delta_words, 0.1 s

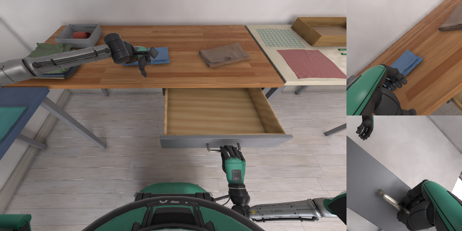R 222 559 180, 2 51 86, -4 -86 51, 0, tips 15 38 124, 21 55 125, 4 53 125, -13 57 121, -27 54 109. L -124 372 504, 7 98 20, -12 21 -97, 54, tips 15 -12 125, 21 -81 125, 4 -81 125, -13 -82 122, -27 -84 109. Base. Head 0 49. Camera 1267, 0 84 55, 100 0 0

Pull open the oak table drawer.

R right 0 tipaway 0 open 2t500499499i500501500m499501500r500503499l500503500 L right 0 open 1t500500500i500499500m500500500r500499500l500500500 B500500500 E499499
